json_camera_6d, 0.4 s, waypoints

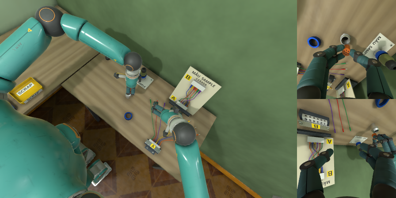R 74 41 686, -16 -29 94, -94 -23 -23, 66, tips 0 -42 145, 12 41 147, -12 41 147. L -88 -51 784, -12 40 91, 14 -90 41, 9, tips 0 15 145, 12 -13 147, -12 -11 147. Camera 794, 12 -40 -91
{"right": {"position": [0.074, 0.041, 0.686], "rotation": [-0.288, 0.927, 0.239, -0.944, -0.232, -0.234], "gripper": 0.066, "thumb": [0.000, -0.042, 0.145], "index": [0.012, 0.041, 0.147], "middle": [-0.012, 0.041, 0.147]}, "left": {"position": [-0.088, -0.051, 0.784], "rotation": [-0.983, -0.178, -0.050, 0.142, -0.900, 0.412], "gripper": 0.009, "thumb": [0.000, 0.015, 0.145], "index": [0.012, -0.013, 0.147], "middle": [-0.012, -0.011, 0.147]}}

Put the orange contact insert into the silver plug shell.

{"right": {"position": [0.074, 0.041, 0.686], "rotation": [-0.287, 0.928, 0.239, -0.944, -0.232, -0.234], "gripper": 0.066, "thumb": [0.000, -0.042, 0.145], "index": [0.012, 0.041, 0.147], "middle": [-0.012, 0.041, 0.147]}, "left": {"position": [-0.099, -0.049, 0.785], "rotation": [-0.992, -0.125, -0.017, 0.107, -0.900, 0.422], "gripper": 0.000, "thumb": [0.000, 0.002, 0.140], "index": [0.012, -0.002, 0.142], "middle": [-0.012, -0.002, 0.143]}}
